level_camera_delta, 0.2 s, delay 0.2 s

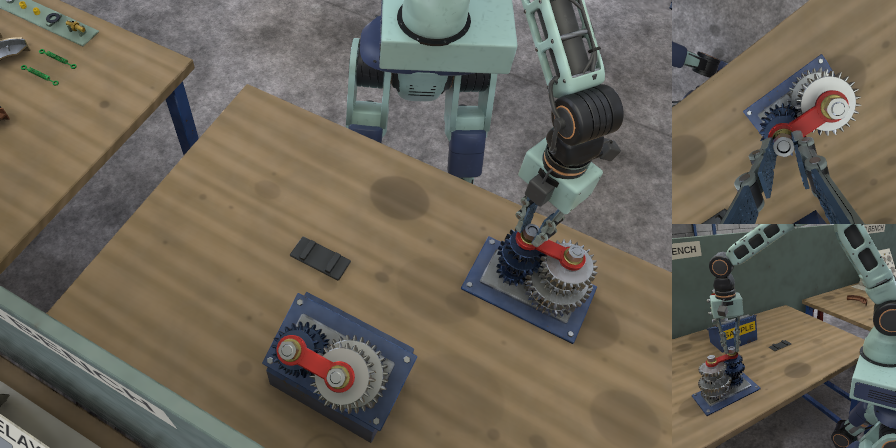R 323 942 573, 0 100 0, 64 0 -77, 24. Base. Camera 1131, 0 85 52, 100 0 0

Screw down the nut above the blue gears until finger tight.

R500500501500507500491 B500500500
